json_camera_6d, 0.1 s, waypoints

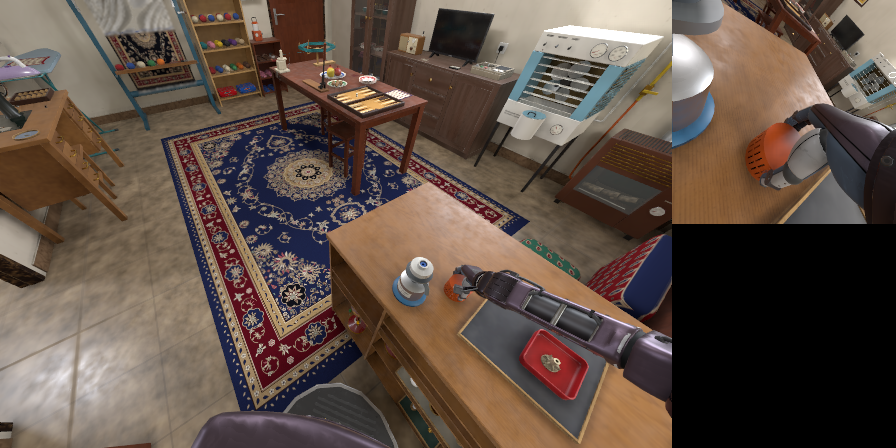R 371 187 674, 0 67 75, 23 -73 65, 61, tips 13 2 105, 20 76 106, 5 77 105, -8 34 52, -18 33 48. Base. Camera 669, 0 -66 -75
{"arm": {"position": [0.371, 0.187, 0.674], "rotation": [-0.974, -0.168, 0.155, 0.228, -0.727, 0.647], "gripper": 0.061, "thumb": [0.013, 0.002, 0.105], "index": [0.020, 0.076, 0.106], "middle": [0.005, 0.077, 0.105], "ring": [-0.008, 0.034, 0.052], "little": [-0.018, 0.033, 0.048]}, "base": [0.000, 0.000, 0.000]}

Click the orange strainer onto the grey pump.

{"arm": {"position": [0.369, 0.168, 0.654], "rotation": [-0.976, -0.162, 0.147, 0.219, -0.725, 0.653], "gripper": 0.047, "thumb": [0.014, 0.025, 0.104], "index": [0.019, 0.064, 0.106], "middle": [0.005, 0.064, 0.104], "ring": [-0.008, 0.034, 0.051], "little": [-0.017, 0.033, 0.047]}, "base": [0.000, 0.000, 0.000]}
